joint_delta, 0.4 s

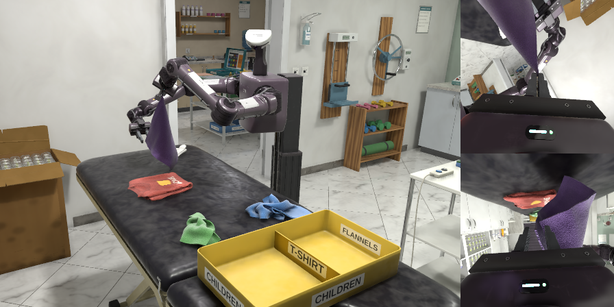R joints 90 29 -117 53 -8 75 63, 623 -73 990, -21 90 -39, -97 -22 0, 30. L joints 87 35 -53 89 -71 28 31, 532 -16 1235, 3 -87 -50, 81 -27 53, 2. Torso joints 723. Base. Camera 724 1973 1576, -24 -92 -31, -97 25 2

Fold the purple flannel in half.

R499498501497500501501470 L500500500500500501499499 B500500500
